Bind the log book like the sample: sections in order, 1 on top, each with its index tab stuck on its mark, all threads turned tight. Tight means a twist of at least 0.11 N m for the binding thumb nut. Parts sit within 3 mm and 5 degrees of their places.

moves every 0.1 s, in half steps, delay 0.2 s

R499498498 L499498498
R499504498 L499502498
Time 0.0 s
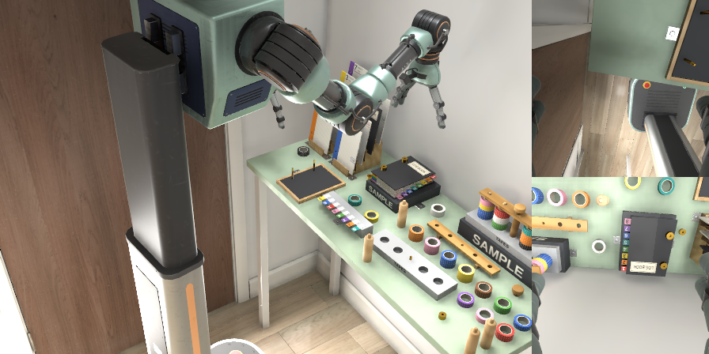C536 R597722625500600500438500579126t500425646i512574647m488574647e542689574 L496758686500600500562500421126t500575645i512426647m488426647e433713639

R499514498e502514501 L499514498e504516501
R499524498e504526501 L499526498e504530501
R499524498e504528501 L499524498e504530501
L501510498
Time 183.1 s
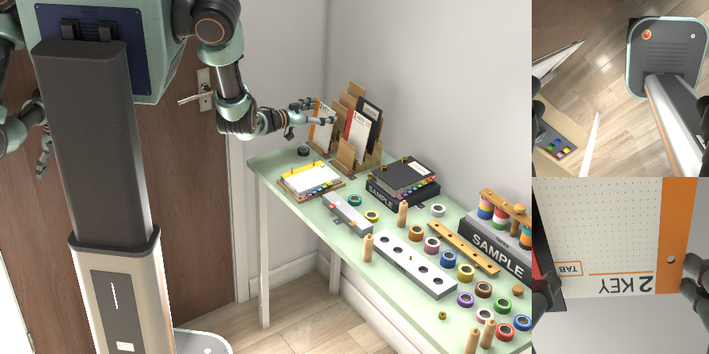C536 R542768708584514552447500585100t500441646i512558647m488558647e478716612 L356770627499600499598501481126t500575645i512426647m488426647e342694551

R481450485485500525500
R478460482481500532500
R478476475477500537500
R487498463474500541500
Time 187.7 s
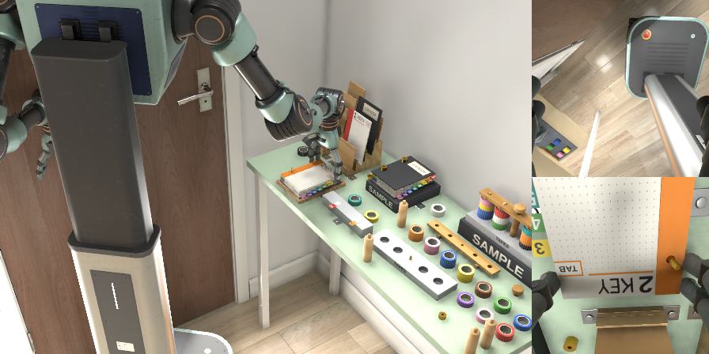C536 R542794666500600500449500586102t500440646i512559647m488559647e511709598 L356770626499600499598501481126t500575645i512426647m488426647e342694551

Rt500496500m500503500
Rm500503500
Ri500501500
Ri500501500
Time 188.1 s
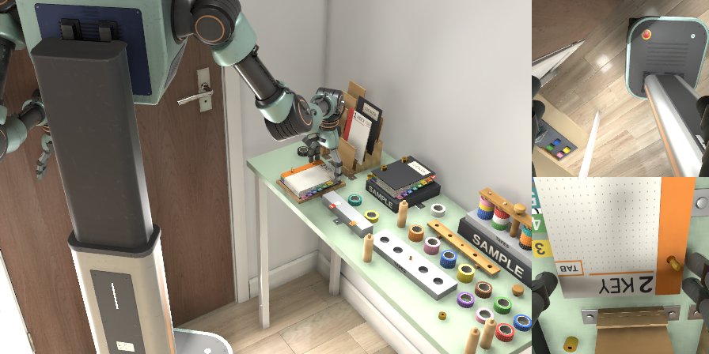C536 R542794666500600500449500586110t500436646i512563647m488563647e511709598 L356770626499600499598501481126t500575645i512426647m488426647e342694551

R500494500
R500480500i500501499
R498464499
R498456499
R499458498m500501500
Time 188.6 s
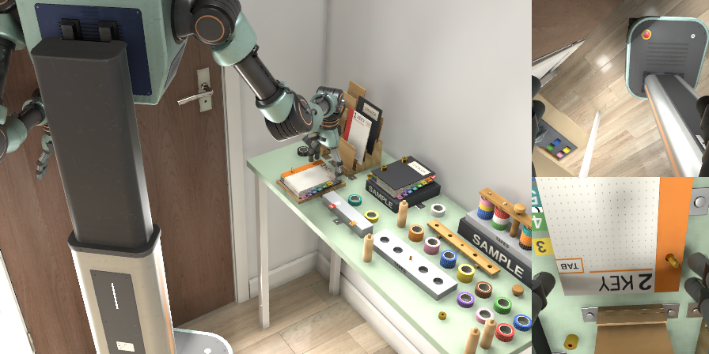C536 R542792666500600500449500586113t500434646i512564647m488564647e511709597 L356770626499600499598501481126t500575645i512426647m488426647e342694551

R499474498
hold
hold
hold
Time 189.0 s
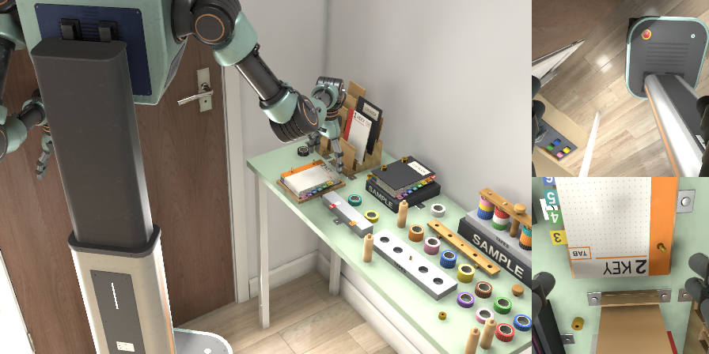C536 R542785666500600500448500586113t500434646i512565646m488565647e514707594 L356770626499600499598501481126t500575645i512426647m488426647e342694551

R499496496t500508499i500491500m500493499
R501496490t500512499i500487500m500489499
R503496480500502500500i500487500m500489499
R505496474502504501500t500507500i500488500m500488500
R506494469502506499500t500504500i500487496m500487498
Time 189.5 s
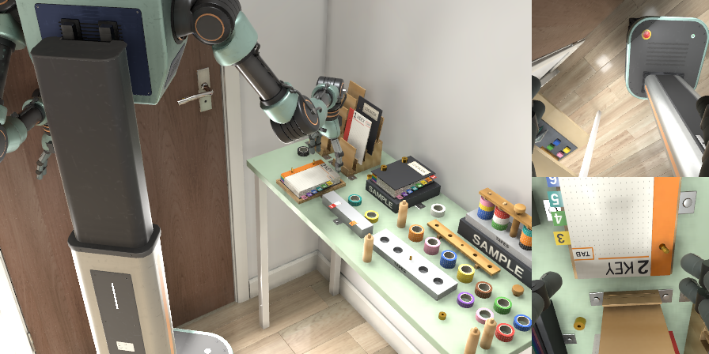C536 R542784665500600500449500586097t500443645i512556646m488557646e514707593 L356770627499600499598501481126t500575645i512426647m488426647e342694551

R508494463501506498500t500504500i500487493m500487495
R507494458501506498500t500506500i500487487m500487490
R508494455502508499500t500508499i500488487m500486486
R509494451502508499500t500509496i500489491m500488489
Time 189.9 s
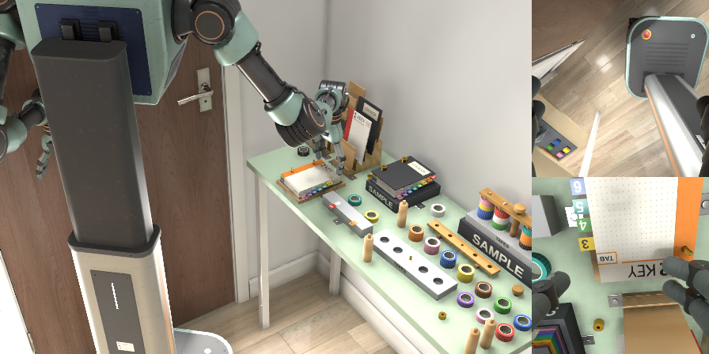C536 R544784658501600501452499588075t500448645i512540642m488542643e517705586 L356770626499600499598501481126t500575645i512426647m488426647e342694551

R511492451501508498500t500510492i500489496m500489493
R509494453501508498500t500510489i500490499m500490498
R509494453501508498500t500512487i500487499m500487499
R509496453502508499500t500510491i500495500m500489500
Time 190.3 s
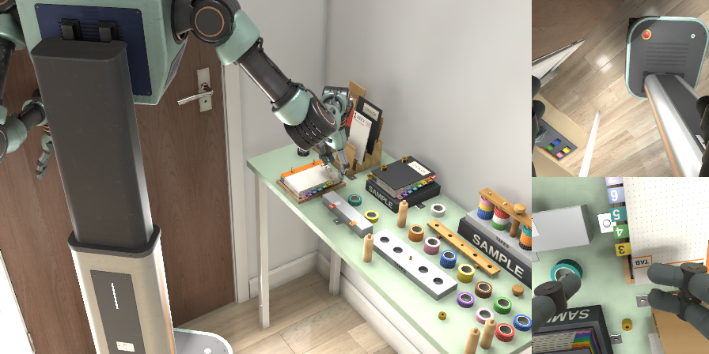C536 R546783648502600502457499590050t500460640i512527631m488528631e522700576 L356770626499600499598501481126t500575645i512426647m488426647e342694551

R511496453502508499500t500508495i500495500m500495500
R509498453501508498500t500506499i500496500m500496500
R509500453501508498500t500505500
R511502453502508499500t500508500
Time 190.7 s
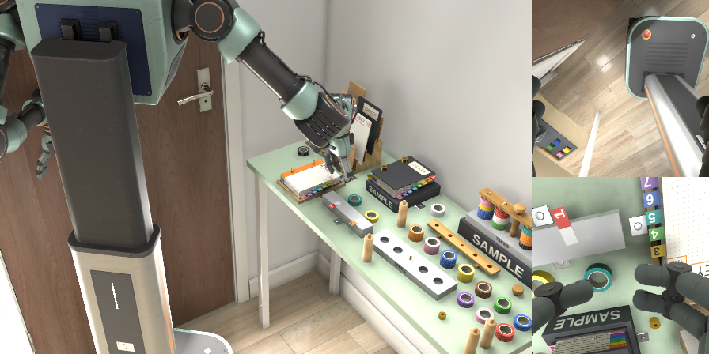C536 R549782638504600503463498593029t500472629i512518631m488517631e528692567 L356770626499600499598501481126t500575645i512426647m488426647e342694551

R511502453502508499500
R509502453501508498500t500506500
R509504453501508498500t500505500
R509504453501506498500t500502500
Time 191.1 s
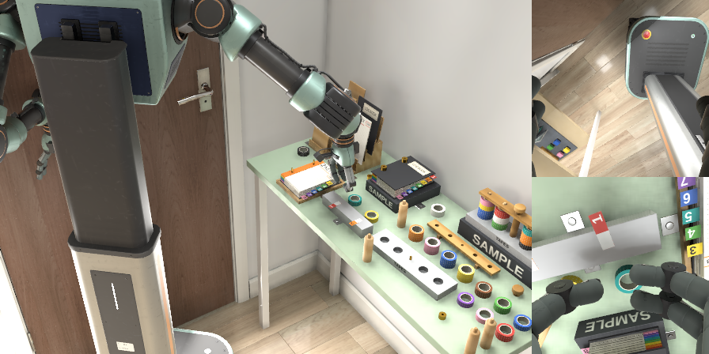C536 R551783628505600504469498595019t500479629i512515631m488515631e533683561 L356770626499600499598501481126t500575645i512426647m488426647e342694551

R509506453501506498500t500501499i500498499m500498499
R508506455502508499500t500502500i500500501m500499500
R511508453502508499500t500502499i500498499m500498499
R511508453501508498500t500502500i500501500m500501500
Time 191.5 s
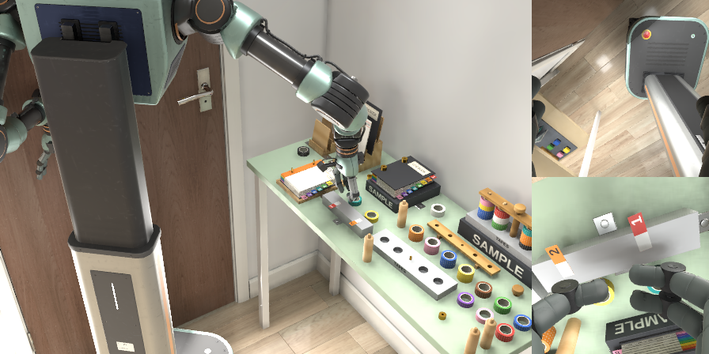C536 R553784618507600505473497596015t500482629i512514630m488514630e536674557 L356770626499600499598501481126t500575645i512426647m488426647e342694551

R508508455501508498500
R508508456501508498500
R508510463501506498500
R506516471501504498500
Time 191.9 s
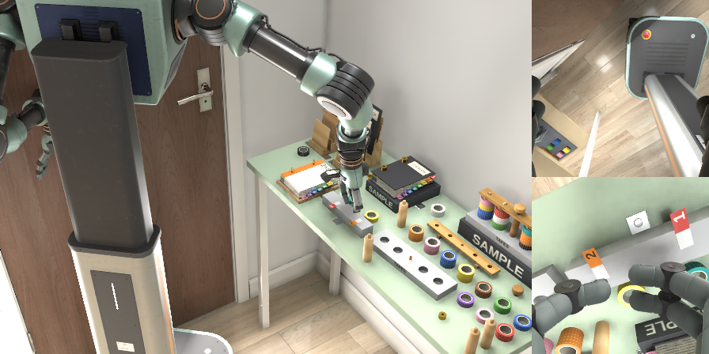C536 R556787608508600505479496598013t500484629i512514630m488514630e539668556 L356770626499600499598501481126t500575645i512426647m488426647e342694551

R503520482
R500520494500502500500
R499520498
R498516499
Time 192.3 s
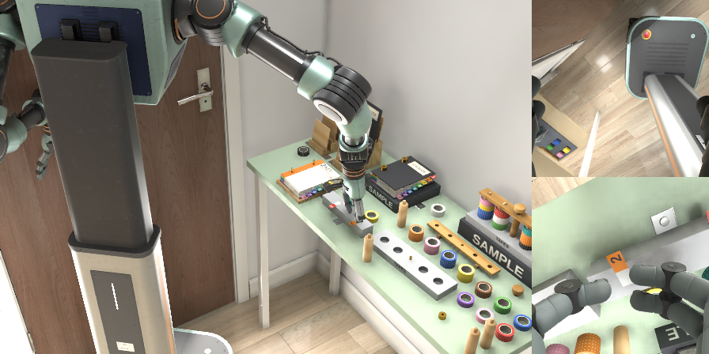C536 R557790603509599506482496598013t500484629i512515630m488515630e537669553 L356770626499600499598501481126t500575645i512426647m488426647e342694551

R498510501
R498504501
hold
hold
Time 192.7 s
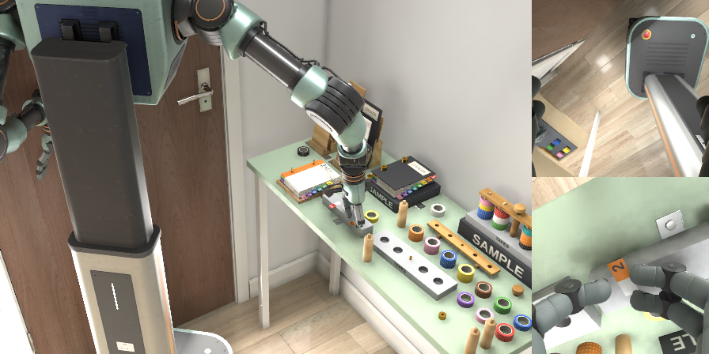C536 R557794602509599505482496598013t500484629i512515630m488515630e533675552 L356770626499600499598501481126t500575645i512426647m488426647e342694551

hold
R498506499500498500500
R498512499500496500500
R496516501500494500500
R496514499
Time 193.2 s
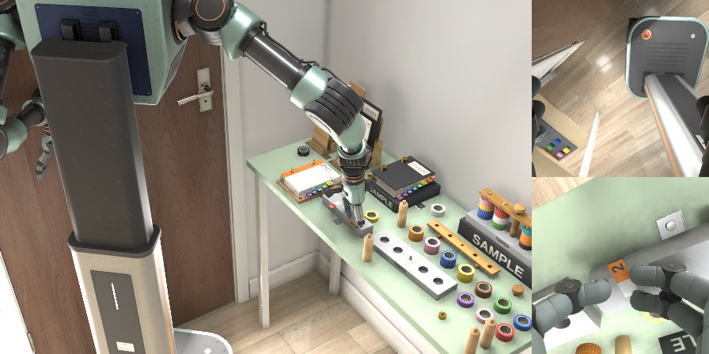C536 R557794602509599505482496598013t500484629i512515630m488515630e532676551 L356770626499600499598501481126t500575645i512426647m488426647e342694551

hold
R500502500501498498500
Rt500499501m500500501
R499500502t500499502
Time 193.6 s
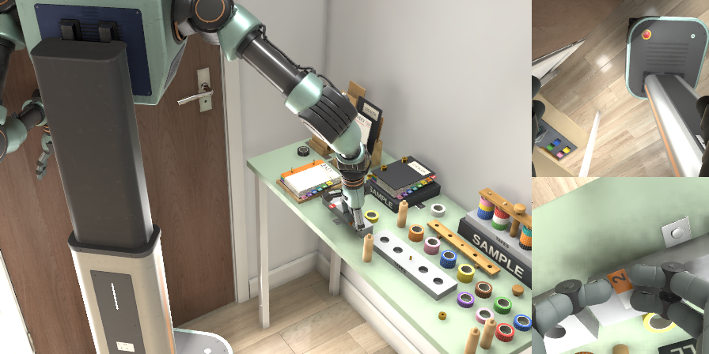C536 R557797602508599506479496598013t500485628i512515630m488515630e530679551 L356770626499600499598501481126t500575645i512426647m488426647e342694551

Rt500503501i500496500m500497501
Rt500504501i500495500m500496501
Rm500495500
Rt500503501i500495500m500495500
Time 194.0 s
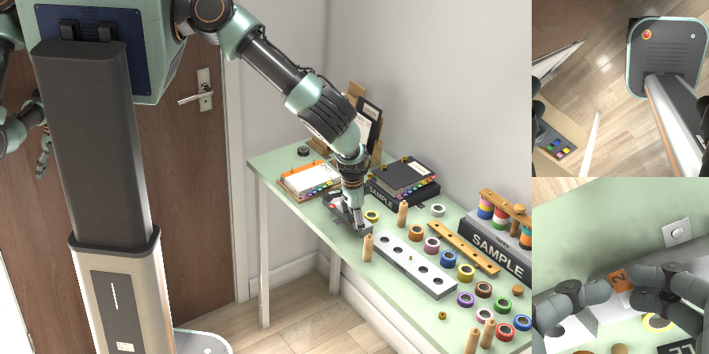C536 R557797602509599506478496598012t500485629i512514630m488514630e530679551 L356770626499600499598501481126t500575645i512426647m488426647e342694551

Ri500495500m500496500
Rt500503501i500501500m500496501
Rt500498501i500501500m500496501
Rt500500499i500499499m500501500
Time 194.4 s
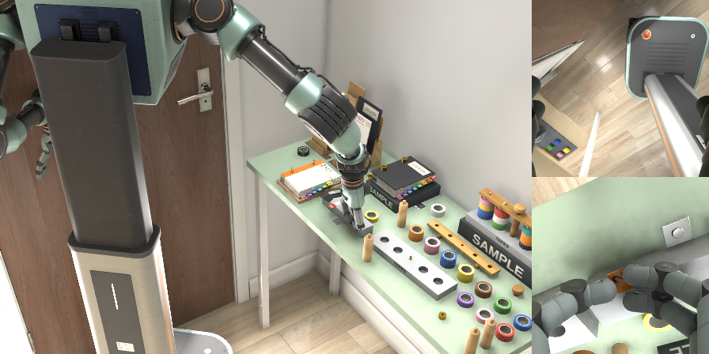C536 R557797602509599506478496598003t500489629i512510631m488508630e530679551 L356770626499600499598501481126t500575645i512426647m488426647e342694551

Rt500502498i500495498m500499499
Rt500503499
R498500499i500496499
R498490499
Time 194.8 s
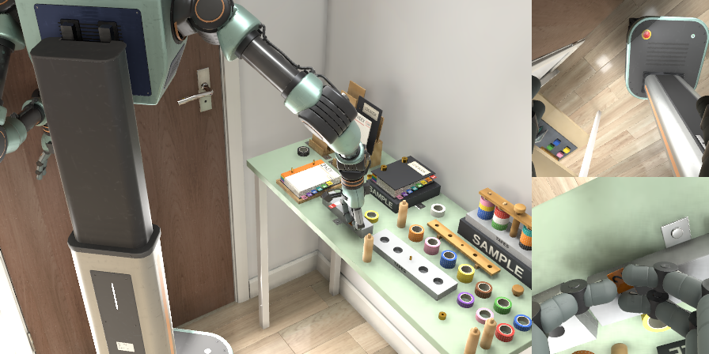C536 R557797602509599506478496598001t500489628i512509630m488506629e530679551 L356770626499600499598501481126t500575645i512426647m488426647e342694551

R499480504500498500500t500503499
R495476519498486499500
R492478537498470499500t500504498i500495498m500499500
R487482555500456500500
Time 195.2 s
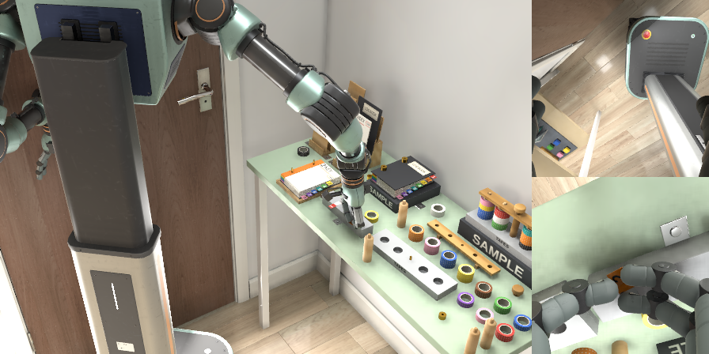C536 R557795602509599506478496597000t500490629i512509631m488505629e532677551 L356770626499600499598501481126t500575645i512426647m488426647e342694551

R486486569500446500500
R484490574500442500500
R484492574500442500500
R484492572500442500500
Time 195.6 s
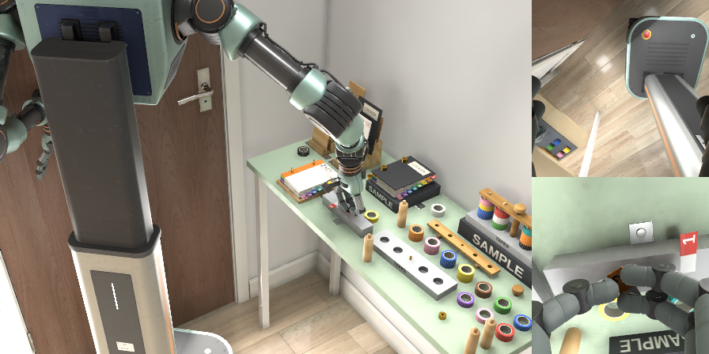C536 R555792613507599508451497587000t500490629i512508631m488504629e532679554 L356770626499600499598501481126t500575645i512426647m488426647e342694551

R485492571500442500500
R485492571500442500500
R484492572500442500500
R484492572500442500500
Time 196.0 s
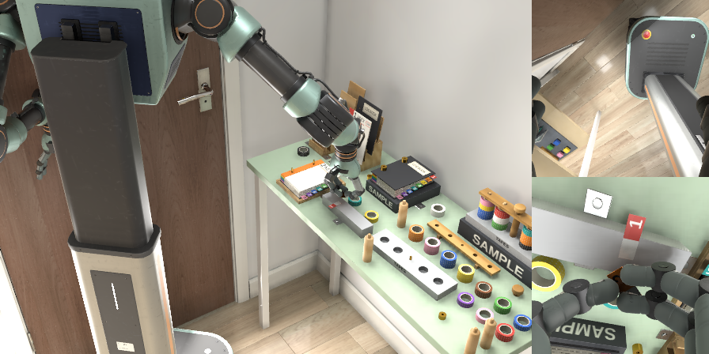C536 R552791628503599510419497559000t500490629i512508631m488504629e529688560 L356770626499600499598501481126t500575645i512426647m488426647e342694551

R484492572500442500500
R486494569500444500500
R488498561500450500500
R491514539501468498500
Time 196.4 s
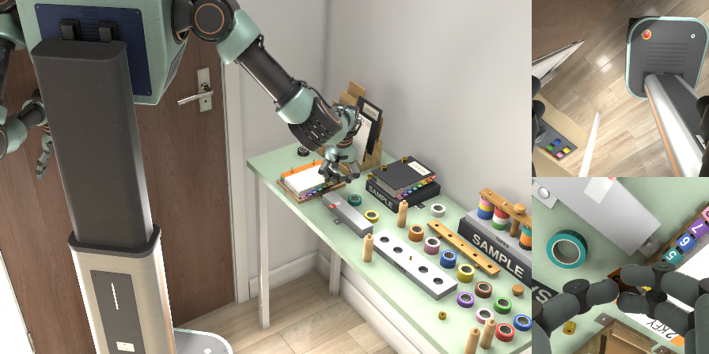C536 R549789644498599510402496520000t500490629i512508631m488504629e524697570 L356770626499600499598501481126t500575645i512426647m488426647e342694551

R495528519501484498500
R497524503
hold
hold
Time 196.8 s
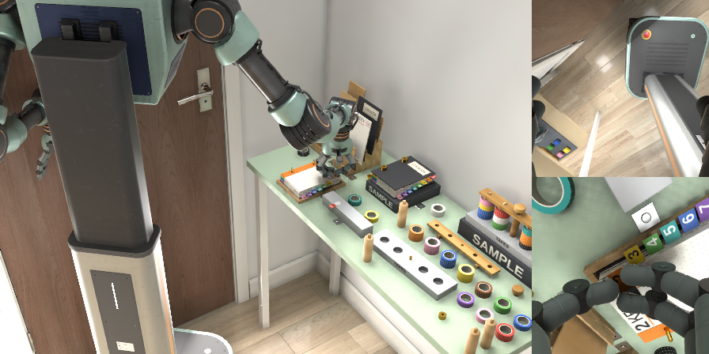C536 R547792653496599509400496495000t500490629i512508631m488504629e519703580 L356770627499600499598501481126t500575645i512426647m488426647e342694551

R500498500500500500500
R500498500
hold
hold
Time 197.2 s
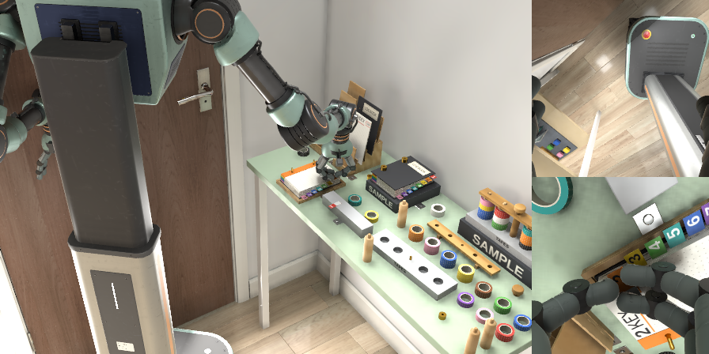C536 R547793653496599509400497494000t500490629i512508631m488504629e519704581 L356770626499600499598501481126t500575645i512426647m488426647e342694551

R500506500498504499500
R500512500497506497500
R500514500
R498512499
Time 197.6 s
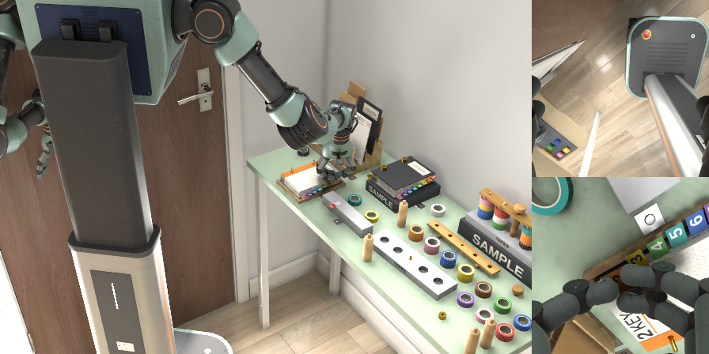C536 R547795653496600509400497496000t500490629i512508631m488504629e518704582 L356770626499600499598501481126t500575645i512426647m488426647e342694551

R498506499
hold
hold
R498500499498500499500t500502498i500497498m500501500
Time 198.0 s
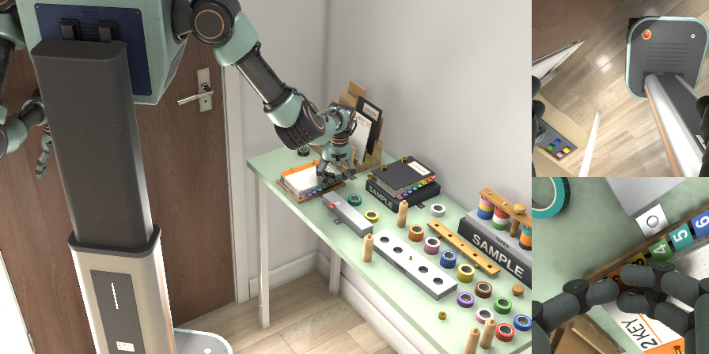C536 R547797653497600508400498497000t500490629i512508631m488504629e517705583 L356770626499600499598501481126t500575645i512426647m488426647e342694551

Rt500495500i500505500m500509502
Rt500487501i500512500m500512501
Rt500484502i500512500m500516501
Rt500486501i500515501m500515502
Rt500493499m500517501
